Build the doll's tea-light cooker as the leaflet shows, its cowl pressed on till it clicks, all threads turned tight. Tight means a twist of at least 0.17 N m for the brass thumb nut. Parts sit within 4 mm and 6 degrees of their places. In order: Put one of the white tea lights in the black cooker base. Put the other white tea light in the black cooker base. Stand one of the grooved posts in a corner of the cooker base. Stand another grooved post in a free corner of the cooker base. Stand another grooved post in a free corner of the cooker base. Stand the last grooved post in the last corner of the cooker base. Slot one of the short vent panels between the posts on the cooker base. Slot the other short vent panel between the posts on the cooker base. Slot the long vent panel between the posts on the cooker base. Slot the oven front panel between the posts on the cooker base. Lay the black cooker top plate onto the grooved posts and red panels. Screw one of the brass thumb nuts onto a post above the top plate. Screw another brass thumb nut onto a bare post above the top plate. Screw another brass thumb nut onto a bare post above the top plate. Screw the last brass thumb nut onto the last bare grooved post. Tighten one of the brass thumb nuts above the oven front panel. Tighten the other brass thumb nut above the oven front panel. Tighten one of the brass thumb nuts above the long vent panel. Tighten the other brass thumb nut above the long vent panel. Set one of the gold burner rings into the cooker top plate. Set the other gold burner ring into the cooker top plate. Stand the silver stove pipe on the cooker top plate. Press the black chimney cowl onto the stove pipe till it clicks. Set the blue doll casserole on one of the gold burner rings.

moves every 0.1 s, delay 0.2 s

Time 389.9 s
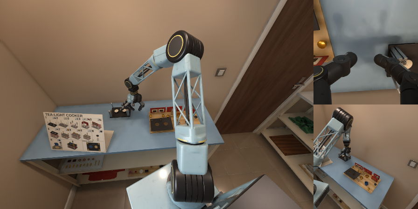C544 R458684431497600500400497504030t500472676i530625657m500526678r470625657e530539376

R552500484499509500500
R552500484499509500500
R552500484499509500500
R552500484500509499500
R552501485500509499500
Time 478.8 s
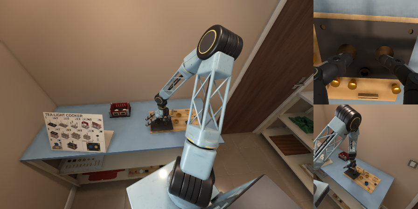C544 R510702410500600499401500490048t500463676i530624657m500534678r470624657e556535368

R500505500
hold
hold
hold
Rt500501500m500499500
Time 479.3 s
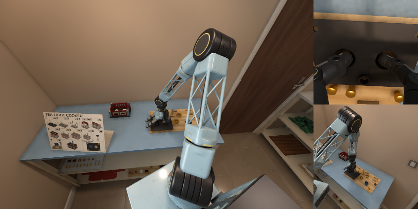C544 R510707410500600500401500490048t500463676i530624657m500534678r470624657e554537372

Rt500505500m500495500
Rt500508500m500492500
Rt500510500m500490500
Rt500504499i500499500m500494498r500499501
Rt500510497i500496503m500485495r500495504
Rt500516494i500493506m500475490r500493506
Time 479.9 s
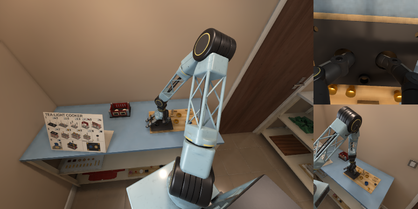C544 R510707410500600500401500490034t500470676i530624657m500527678r470624657e554537372

Rt500518494i500492506m500473490r500492506
Rt500518494i500492506m500473490r500492506
Ri500492506r500492506
Rt500518494i500508494r500508494
Ri500510492
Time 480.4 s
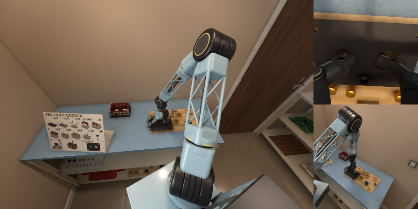C544 R510707410500600500401500490030t500471675i530616664m500525677r470617664e554537372

Rr500508493
Ri500507494r500504496
Rr500504496
hold
hold
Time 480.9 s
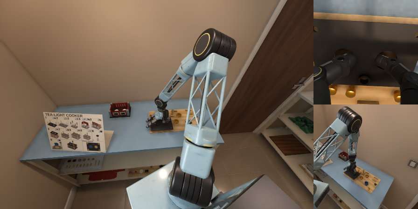C544 R510707410500600500401500490030t500471675i530624658m500525677r470622659e554537372

hold
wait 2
R499491500
R498482501
R495472503e508487484
R489466505e507486483
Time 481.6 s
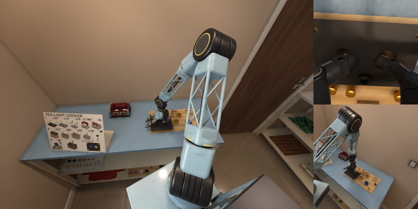C544 R509706410500600500401500490030t500472675i530626655m500525677r470626656e554537371

R477464512e500489487
R466466517
R457474522
R453481524
R452489525
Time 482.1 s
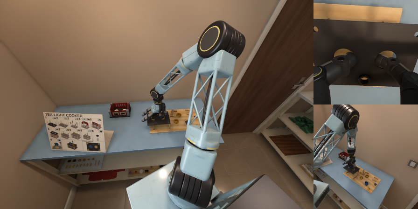C544 R503691414500600500401500490030t500472675i530626655m500525677r470626656e554531365

R451493525
R451496526e477519523
R450498526
R450499525501501501500
R450499525
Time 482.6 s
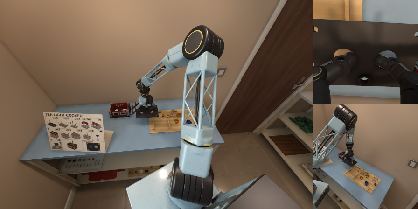C544 R478684426501600499401501490030t500472675i530626655m500525677r470626656e543537373

R450499525
R451499525
R452499525
R453498524e470526516
R457499522
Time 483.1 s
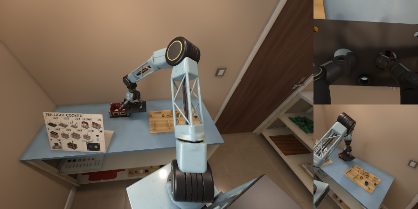C544 R452684440500600499400500491030t500472675i530626655m500525677r470626656e527549384

R462499520
R469500516
R476502512
R486505507
R493506504
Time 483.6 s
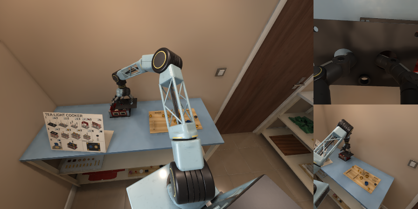C544 R429684452500600499400500491030t500472675i530626655m500525677r470626656e512561391

R497504502
hold
R500500500
hold
hold
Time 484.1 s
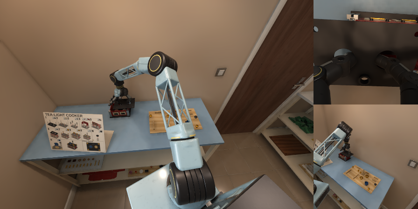C544 R424687454500600500400500491030t500472675i530626655m500525677r470626656e508565392

R494499498
R488499495
R480499493499500501500
R476499492
R477500493499501500500
R480500493
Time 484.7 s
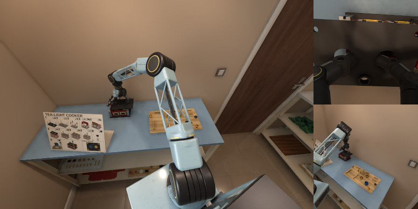C544 R420687453499600500400499491030t500472675i530626655m500525677r470626656e505566392

R487502496e494507502
R494503498500500501500e499506503
R499504499
R499502499
R500501499
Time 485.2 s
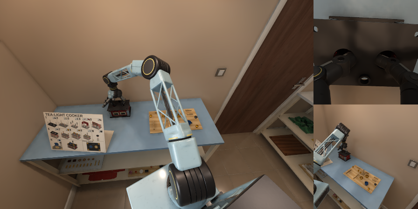C544 R411688450499600499400499492030t500472675i530626655m500525677r470626656e499570392

R501502500
R501503500
R500503500
R500503500
R500503500
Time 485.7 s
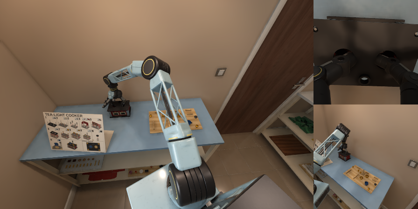C544 R411690450499600499400499492030t500472675i530626655m500525677r470626656e499570393

R500503500
R500503499
hold
R500500500
hold
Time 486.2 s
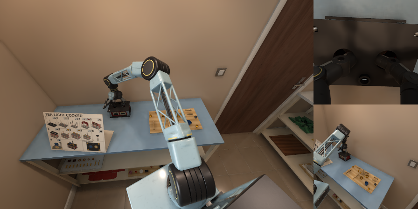C544 R411692450499600498400499492030t500472675i530626655m500525677r470626656e499572393

hold
R500500500t500513496i500501499m500479493
Rt500505499m500493498
Rt500499500i500499500m500501500
hold
R500496500t500499500
R500491500t500499500i500503497m500500499
R501485500t500497500m500502500
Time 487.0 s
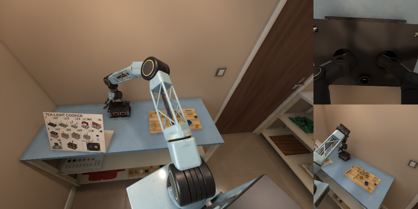C544 R411692450499600499400499492034t500470675i530623658m500527678r470626656e499572393

R501482499t500495500i500505496m500506500
R500483499t500496500r500499501
R500486499i500502498
R500491500
hold
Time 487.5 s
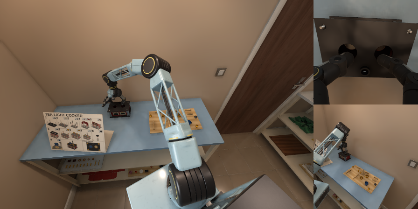C544 R411685450499600499400499492044t500466675i530625657m500532678r470625656e500568392

Rt500499500
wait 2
R500500500t500491503i500495504m500509503r500495504
Rt500473506i500485511m500521504r500485511
Rt500455504i500475517m500542503r500474518
Rt500453498i500472516m500543499r500474516
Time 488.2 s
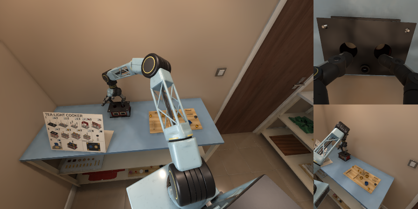C544 R411683450499600499400499492046t500464676i530624657m500533678r470625657e500567391

Rt500469496r500480511
Rt500483495m500518496
Rt500490496
Rt500494498
R502500500t500499498i500497500m500500499r500497500
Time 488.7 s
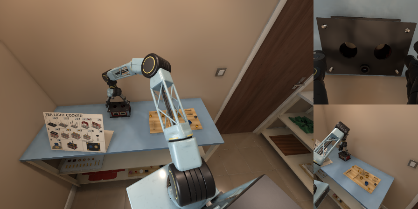C544 R411683450499600499400499492150t500412678i530592677m500586680r470592678e500567391

R509500498500498500500t500505500i500494501m500495500r500494500
R518500496500496500500t500509500i500491501m500492500r500492500
R529500494500494500500t500510499i500490500m500491499r500491499
R538500492500491500500t500510499i500489499m500490499r500490499
R546500491500488500500t500508499i500490499m500490499r500490499e539483498
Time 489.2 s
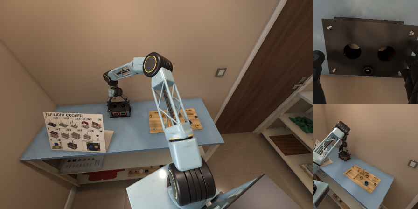C544 R415683449499600499401499489148t500413677i530585678m500584679r470585678e503565391

R552500489500486499500t500507500i500490500m500490500r500490500e543483497
R555500489500484499500t500506500i500490500m500490500r500490500
R555500488499483499500t500507499i500489500m500489500r500489500
R554500488499483500500t500508499i500489500m500489500r500489500
R554501489500483500500t500508499i500489500m500489500r500489500
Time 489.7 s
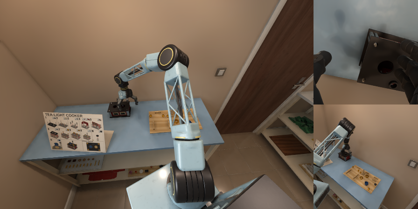C544 R438684444500600500406499467120t500425676i530568678m500568678r470569678e522556389

R554500489500484500500t500509500i500489500m500489500r500489500e542488489
R552500488500485499500t500509500i500489500m500489500r500489500e541490489
R548500489499487499500t500510500i500489500m500488500r500488500
R542501491499489499500t500510500i500488500m500488500r500488500
R535501493500491500500t500510500i500488500m500488500r500488500
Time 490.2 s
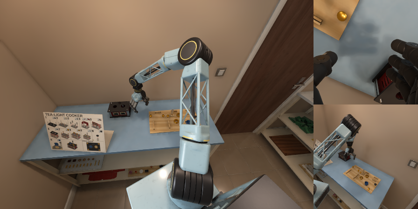C544 R466684438500600500419500441091t500437676i530551678m500551678r470551678e544548383

R528500494500493500500t500510500i500488500m500489500r500489500
R521500495500496500500t500511500i500489500m500489500r500489500
R515500497499497499500t500512500i500495500m500490500r500490500
R508500498t500512500i500495500m500495500r500496500
Rt500512500i500496500m500496500r500496500
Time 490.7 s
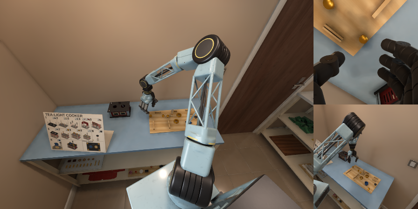C544 R483684434500600500429500429060t500451676i530533678m500534678r470534678e557545378

R500500500t500512500m500498500
Rt500501500i500499500r500499500
Rt500506498i500495499m500495499r500495499
Rt500502500i500499500m500500501r500499500
Rt500504500m500501500
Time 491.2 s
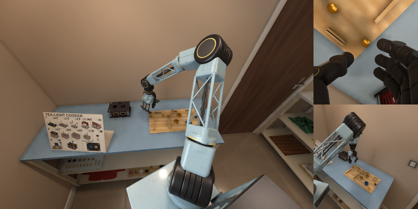C544 R485684434500600500431500428038t500466676i530528678m500527678r470527678e558544377

Rt500503501r500502501
Rt500505499i500498500m500498499r500498500
Rt500500501i500501500m500501500r500501500
Rt500500501r500501500
hold
R500501500
R500507500500499500500
R500515501500497500500
R499524501500495500500
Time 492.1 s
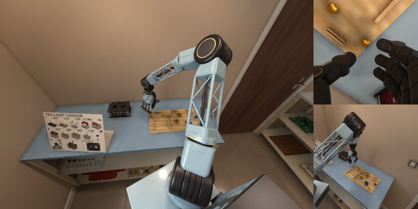C544 R485684434500600500431500428034t500470676i530527678m500527678r470527678e558544377

R499530501500494501500
R500532500501493501500e501520515
R500531500501493500500e500520514
R500526500500494500500
R499521500500495500500
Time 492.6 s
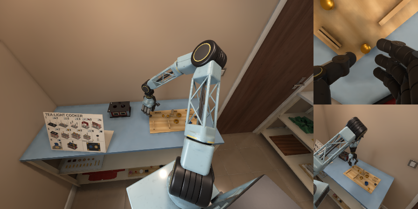C544 R485696434500600500437500422034t500470676i530527678m500527678r470527678e558552383

R501515500
R500510500501498500500
R500505500
hold
hold
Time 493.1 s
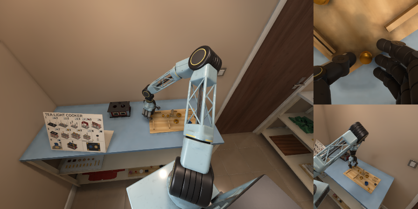C544 R485706434500600500443500418034t500470676i530527678m500527678r470527678e556558388

hold
Rt500505499i500497500m500497500r500497500
Rt500506499i500494500m500494500r500494500
Rt500506499i500491500m500491500r500491500
Rt500505500i500496500m500496500r500496500
Rt500504500i500495500m500496500r500495500
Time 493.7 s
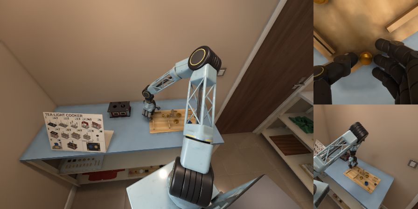C544 R485707434500600500444500417026t500474676i530523678m500523678r470523678e556558388

Rt500501500i500500499m500499500r500500499
Rt500504498i500498499m500497499r500499499
Rt500507497i500498499m500495498r500498499
Rt500508497i500497499r500497499
Rm500493498r500497500
R500499500i500498500
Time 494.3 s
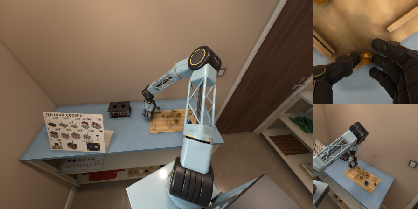C544 R485707434500600500444500417020t500478675i530518677m500521678r470518677e556558388

R499492500r500498500
R498483500i500499500m500491497
R496472501499498500500i500499500
R492464504499495500500i500499500
R483460510499490501500e503493495
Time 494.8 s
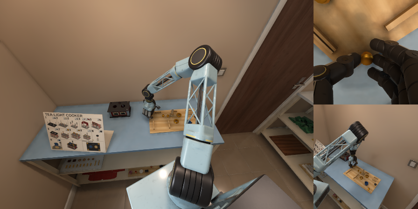C544 R485704434500600500444500417019t500479675i530515677m500522678r470515677e556556387

R473461515499485501500e499501501
R465469519498482501500
R461478521498480500500
R459487522498480500500
R459492521499480500500
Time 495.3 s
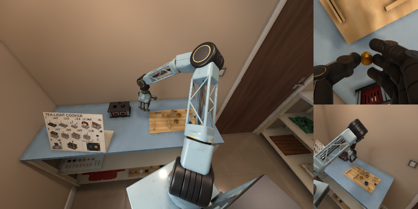C544 R475685440499600499461498408019t500479675i530514677m500522678r470515677e556554385

R460497521499481501500
R460498522499481501500e472529520
R459500523499481500500e468531519
R458500523499481500500
R459500521499483500500
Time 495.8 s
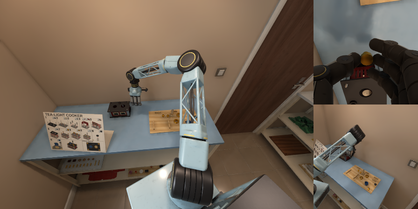C544 R454681451500600495496495400019t500479675i530514677m500522678r470515677e543567395

R462500519500485500500
R469501517500488500500
R475503513500491500500
R484505508501495501500
R492507504501498501500
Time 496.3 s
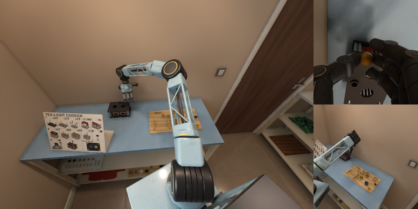C544 R434681462502600493525492404019t500479675i530514677m500522678r470515677e523581402

R498505502501499500500
R500503501t500505499m500490497
hold
R500500500
hold
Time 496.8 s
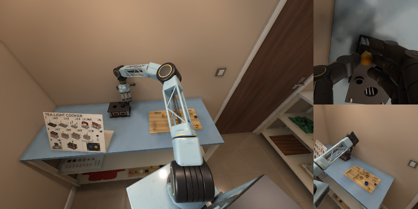C544 R430684464502600493530493405019t500479675i530514677m500522678r470515677e518585402

hold
hold
R501500500
R502501500499500500500
R501502500
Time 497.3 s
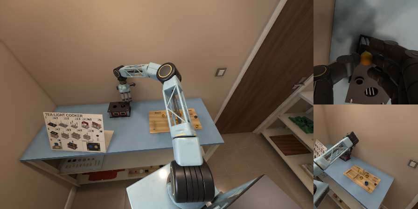C544 R430684464502600493530493405019t500479675i530514677m500521678r470515677e518585403

R500503499
R498503499
R498503499
R500503500
R501503500
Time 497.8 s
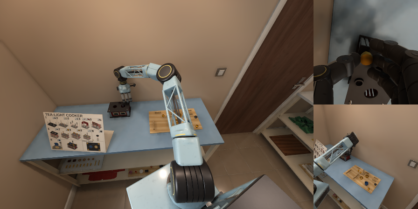C544 R430685464502600492530492405019t500479675i530514677m500521678r470515677e518586403

R501502500
hold
hold
hold
hold
Ri500499500m500489497r500499500
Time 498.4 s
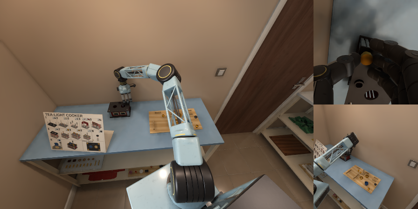C544 R430687464502600493530492405019t500479675i530514677m500522679r470514677e518586403

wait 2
R501500500500519500500e494485494
R501500500500537500500
R501499500500546500500
R502500501500547500500t500507498i500499500m500489496r500499500
R502499500500547500500
R502499499500546500500
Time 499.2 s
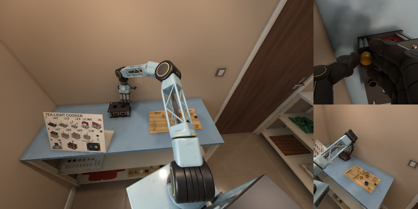C544 R430687464498600492480492402019t500479675i530514677m500521679r470514677e516581401

R502500499500546500500e500484493
R501500499501546500500
R501499499501546500500
R501500498500545500500
R501500498500545500500e492484490
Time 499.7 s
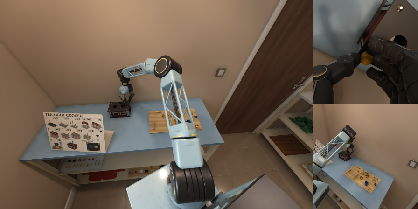C544 R430687464493600496414492449019t500479675i530513677m500521679r470513677e515572397

R501499498500545500500
R500499498500544500500
R500499498500544500500
R500500498500545500500
R499499498501546500500
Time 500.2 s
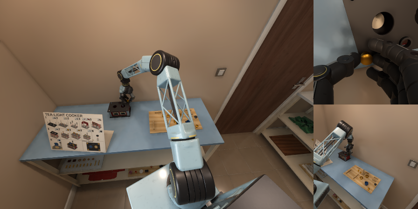C544 R431687464493600502404492527019t500479676i530513677m500521679r470513677e510563391

R499499498501546500500
R499499499500546500500
R498499499500546500500e477494488
R498499499500546500500
R498499499501547500500
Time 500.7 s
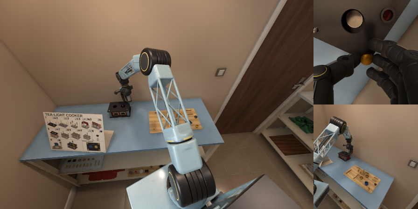C544 R431687463496600507455492589019t500479676i530513677m500521679r470513677e498556384

R498499500501547500500
R498499500500546500500
R498499500500531500500
Rm500487496r500499500
hold
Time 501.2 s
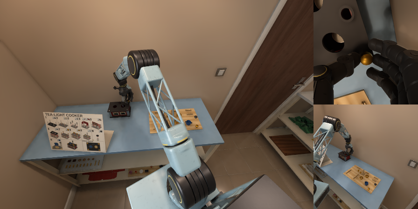C544 R430687463502600507528492596019t500479676i530513677m500521679r470513677e486555378

hold
R500500500500500500500
hold
hold
hold
R500500500500500500500
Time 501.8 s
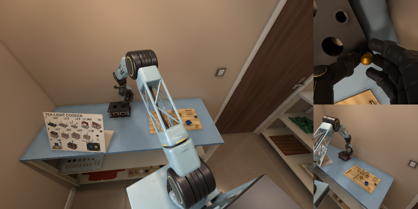C544 R430687463503600507539492592019t500479676i530513677m500521679r470512677e484555377

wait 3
R499499500t500505499m500490497
R499499500500496500500t500502500m500497499
R499499501497482500500t500499500m500501500
R499499502494467501500i500501500r500501500
R500500503493459501500i500502500r500502500
R501500502495455501500t500499500m500501500
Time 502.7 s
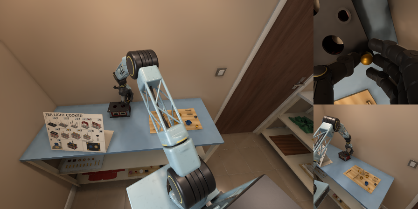C544 R430687463502600506530493595021t500478676i530513677m500523679r470512677e485556379

R501500500498452500500t500497499i500504500m500503500r500504500
R501500501500451500500t500494500i500509501m500505500r500509501
R501500500500451500500t500494499i500509501m500502499r500510501e519507511
R500500500499451500500t500497500i500507501
R501500500499452500500t500501500r500504501
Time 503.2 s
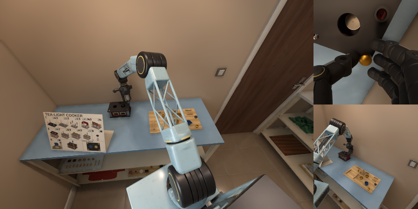C544 R430687464500600500451500587028t500474676i530518677m500525679r470517677e495560386

R500500500500452500500t500501500
R499500499500453500500i500501500
R500500500500453500500r500501500
R500501500499453500500
R501500500499453500500e516511510
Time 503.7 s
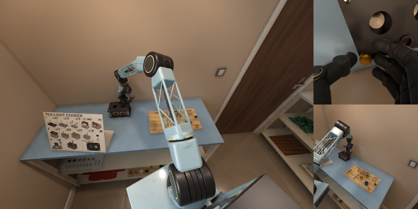C544 R430686464500600500402500518030t500472676i530524678m500526678r470524678e503564390

R500500500500453500500
R500500500500453500500
R500500500500453500500
R500500500499453500500
R501501500499454500500e513513508
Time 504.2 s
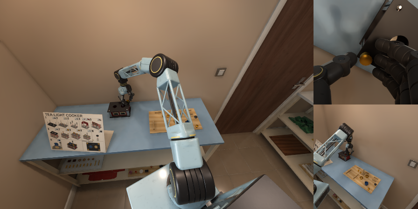C544 R430687464500600500422500438030t500472676i530525678m500526678r470525678e510569395

R500500500500455500500
R499500499500455500500
R499500499500454500500
R500500500499460500500e510512506
R501500500500477500500
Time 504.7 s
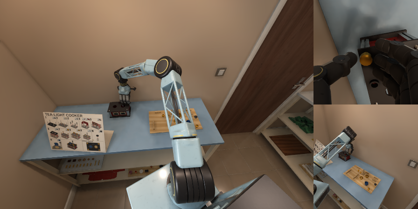C544 R430687464500600500485500401030t500472676i530525678m500526678r470525678e516574398

R501500500500492500500
hold
R499500500
Rt500502500i500498500m500497500r500497500
Rt500504500i500496500m500495500r500495500
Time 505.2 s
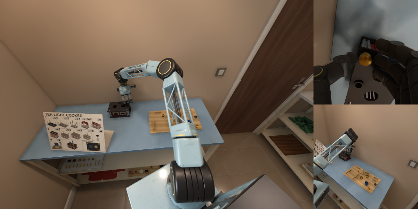C544 R430686464500600500531500405030t500472676i530525678m500526678r470525678e518577400

R499500499t500504500m500495500r500495500
Rt500504500i500496500m500495500r500495500
Rt500504500i500496500m500495500r500496500
Rt500501500i500501500m500499499r500499500
R500500500500506500500t500505498i500499499m500496498r500498499
